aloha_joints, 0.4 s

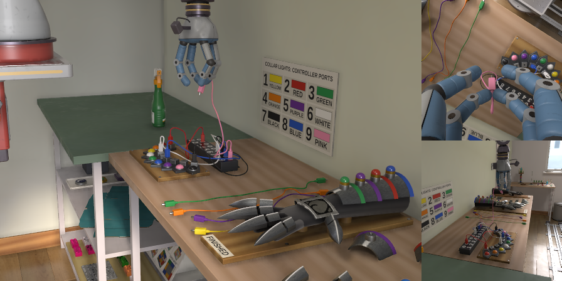R joints -5 34 128 -16 20 -101, 560 11 260, -2 -9 -100, -51 86 -7, 26, tips 18 -21 146, 18 21 147, -18 8 144, -18 -8 144. Torso joints 599. Base. Camera 81 -1144 451, 39 88 -26, 92 -40 1
[-0.081, 0.598, 2.235, -0.271, 0.348, -1.766, 0.20, 0.018, -0.021, 0.146, 0.018, 0.021, 0.147, -0.018, 0.008, 0.144, -0.018, -0.008, 0.144, 0.599, 0.000, 0.000, 0.000]

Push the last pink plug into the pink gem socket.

[-0.161, 0.562, 2.355, -0.237, 0.041, -1.916, 0.20, 0.018, -0.021, 0.146, 0.018, 0.021, 0.147, -0.020, -0.001, 0.140, -0.018, 0.002, 0.139, 0.599, 0.000, 0.000, 0.000]
